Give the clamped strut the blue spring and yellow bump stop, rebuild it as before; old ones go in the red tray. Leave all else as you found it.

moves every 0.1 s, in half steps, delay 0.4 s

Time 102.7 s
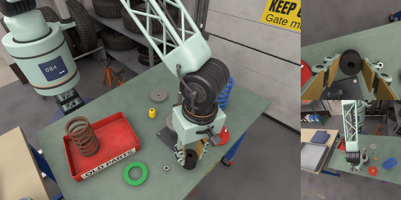C545 R526648326500600500405500469068e455488383

hold
R500486500
R500468500
R498438504
R497418510
R493406525
R491406543502500502478
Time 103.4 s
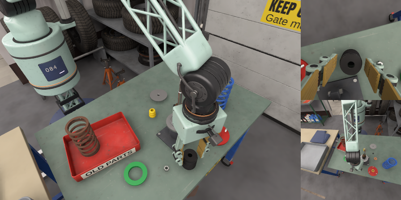C545 R526645326500600500405500469071e454486384

R487412559502500502500
R486418567
R483424575
R483430579
R483446577
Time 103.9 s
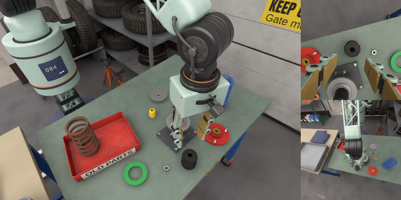C545 R524621335501600499405501469060e448465393

R484466569
R488500553
R492530533
R496554516
R499558506
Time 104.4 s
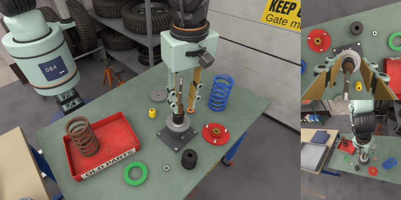C545 R520605355501600499405501469049e442446408

R500544502
R500528500
hold
R500502500
R500500500
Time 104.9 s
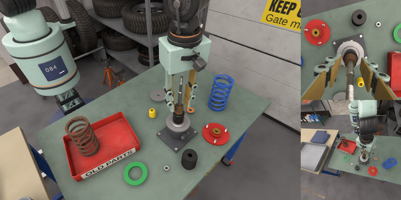C545 R518616360500600500405500469049e446451407

R500500500500500500478
hold
hold
hold
hold
hold
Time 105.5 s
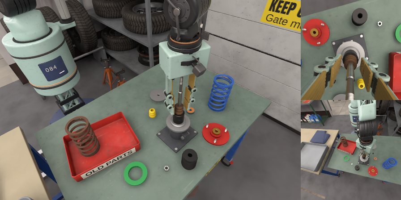C545 R518617360500600500405500469042e447452407

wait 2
R500488500
R500472500
R500446500
R500426500
R498408500
R500400500
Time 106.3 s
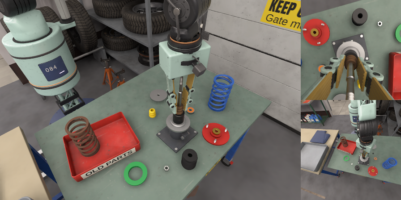C545 R519616360500600500405500469031e446450407

R500400500
R500400500
R500400498
R498402500
R492412501
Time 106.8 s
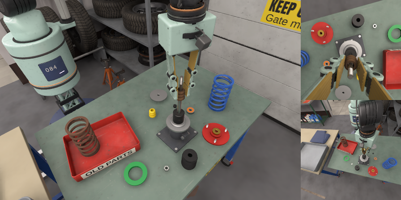C545 R519593360500600500405500469031e437438413

R481430504
R461464508
R442500512500498500500
R428538514
R422560515
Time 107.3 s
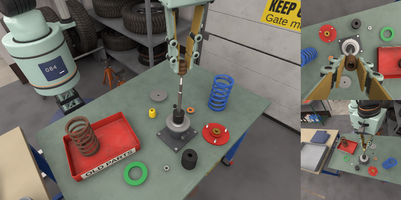C545 R517567360501600500405500469031e428428418

R422574513
R425576508
R426576500
R426578492
R427578484
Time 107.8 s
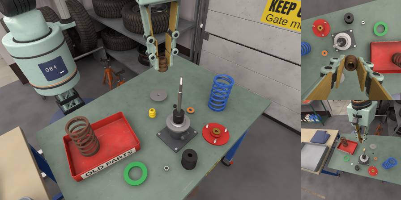C545 R500574363502600499405501468031e419421419

R430578476500498502500
R433578468
R436576463
R437576457
R441580455
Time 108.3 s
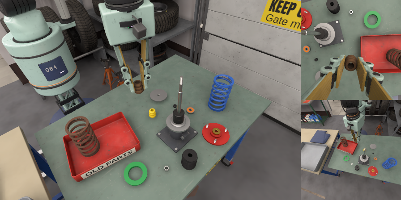C545 R479595361501600500405501468031e417424411

R446582458
R452584464498500502500
R465578474
R478568481
R489548491
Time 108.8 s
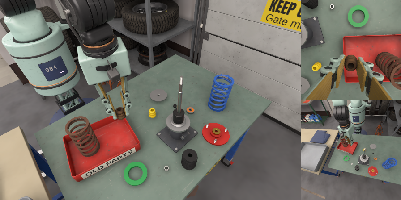C545 R463617350501600501406501467031e417435394

R496530496
R500512500
hold
hold
hold
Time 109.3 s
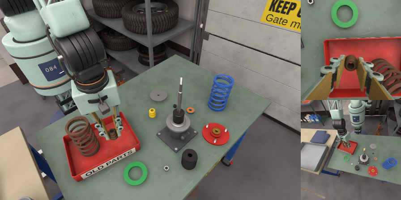C545 R455635345500600501406500467031e420446384

R500512500
R500528500
R500550498
R500564498
R500562500
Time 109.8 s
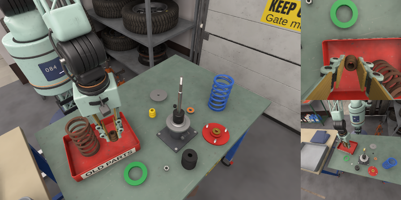C545 R455636345500600500406500467031e421446384

R500548500
R500528502
R500520500498500500519
hold
R500502500500500500500
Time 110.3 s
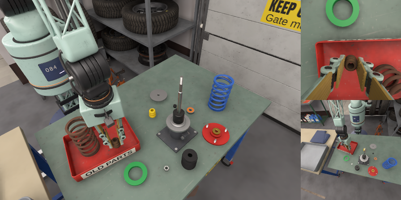C545 R455651345500600501406500467031e426457377

hold
hold
hold
hold
hold
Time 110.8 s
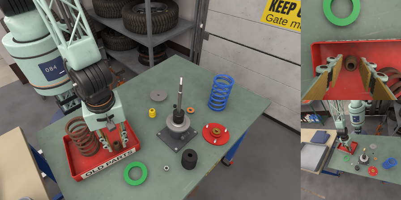C545 R455654345500600500406500467050e428459376

R500486500
R500468500
R502440502
R505422507
R522416523
R537428543
R555454565
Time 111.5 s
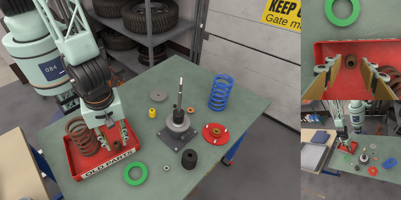C545 R456647345500600500406500467050e425454379

R564478576
R569500580
R567510580
R567516580
R567520580
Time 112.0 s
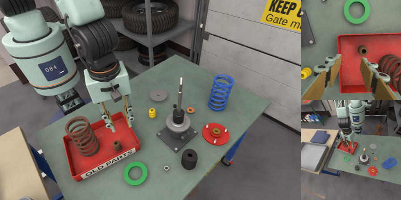C545 R467631358500600499406500467050e427442395

R566526578
R560532571
R546538554
R532538536
R516532518
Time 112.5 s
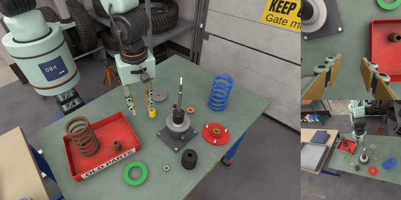C545 R485636379499600499406499467050e442445409

R504524504
R498512500
hold
R500500500
hold
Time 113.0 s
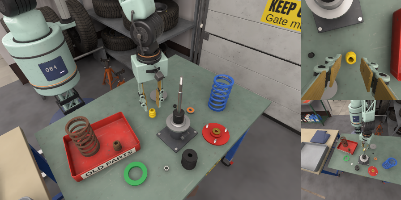C545 R492644388499600499406499467050e451452413

R500502498
R500512498
R500524498
R500536500
R500542500
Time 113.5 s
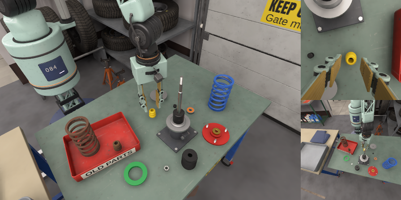C545 R492645388500600500406500467050e451453412

R500536500
R500524500
hold
hold
hold
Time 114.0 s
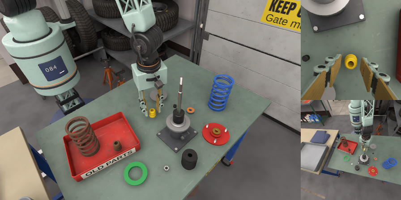C545 R492654388499600500406499467050e455460409

R498500500500500500477
hold
hold
hold
hold
hold
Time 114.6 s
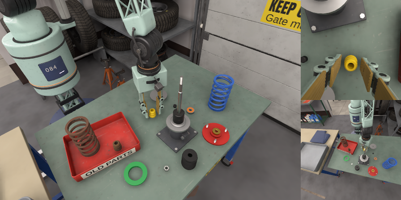C545 R492655387500600500406500467046e455460409

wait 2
R500486500
R500468500
R500438500
R502414500
R502398498
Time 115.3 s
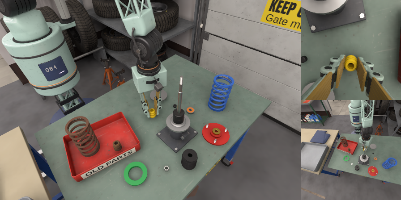C545 R492654387500600500406500467031e455460409

R505392494
R507392491
R511390489
R514392487
R516392484
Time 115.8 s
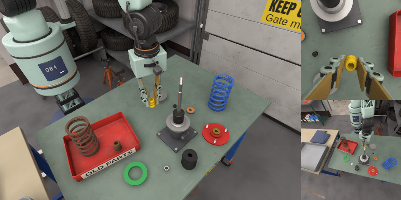C545 R493631387501600499406500467031e443443416

R521394476
R527398471
R534402464
R541410456
R552420448
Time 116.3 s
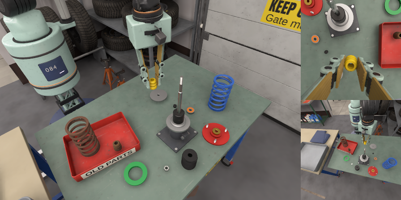C545 R496601383500600500406500467031e430427423

R559430442
R559440438
R555452440
R546474451
R534496464
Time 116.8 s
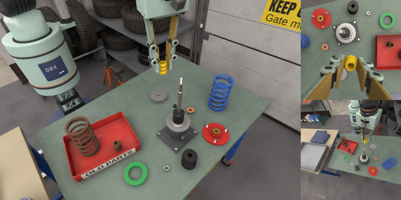C545 R508577371499600501406499467031e427425422

R520512482
R509518495
R502512500
hold
hold
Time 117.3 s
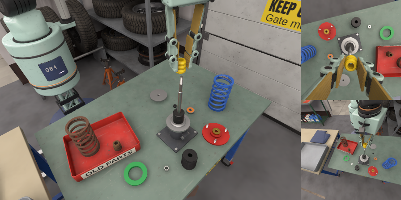C545 R518572360499600501406499467031e432432416

R502508498
R502520498
R502534498
R500544500
R500560500
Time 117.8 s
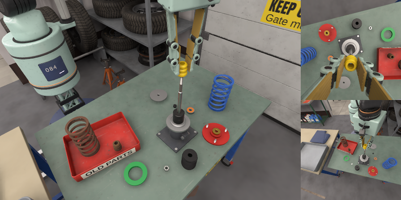C545 R519574360500600500406500467031e432432416

R500568500
R500562500
R500552500
R500556500
R500568500
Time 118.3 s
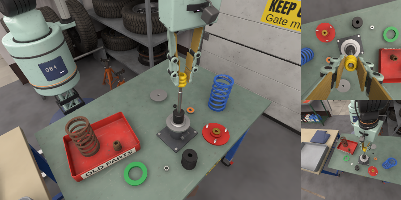C545 R519587359499600500406500467031e437438413

R500578500
R500578500
R500566500
R500548500
R500530500
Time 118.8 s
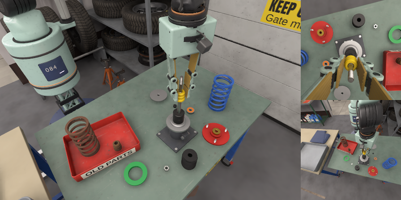C545 R519605359499600500406499467031e443446409

R500520500
R500508500
hold
hold
R500500500500500500519
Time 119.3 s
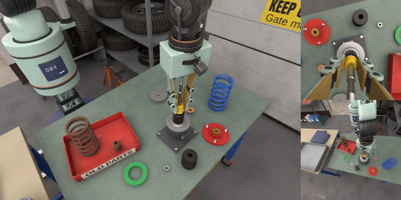C545 R519617359500600500406500467031e447452406

hold
hold
hold
hold
hold
R500498500
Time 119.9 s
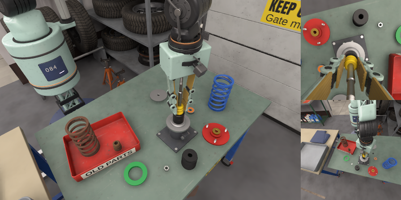C545 R519618359500600500406500467041e447452406

R500486500
R500468500
R500442498
R503430490
R508448467
R513482441502500500521
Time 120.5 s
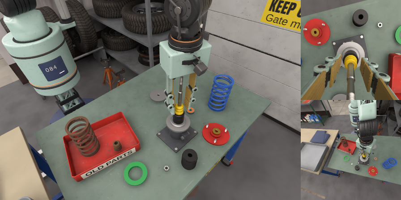C545 R519614359500600500406500467050e446450407

R517522419
R518546409500500500500
R520566412
R517578419
R514590433
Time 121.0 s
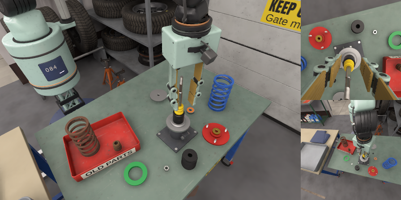C545 R521605348500600501406500467061e444451403

R510596449
R506588468
R504572484
R501550494
R498532498
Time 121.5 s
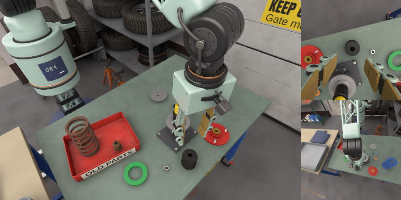C545 R526626329499600502406499467071e451475388

R500514500
hold
hold
hold
R500510500
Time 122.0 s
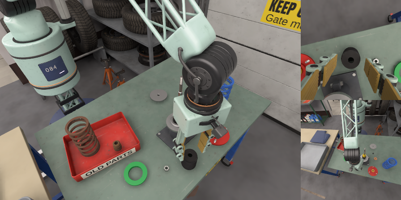C545 R526638326500600500406500467071e453482385

R498522500
R498538500
R500542500
R500536500
R500522500
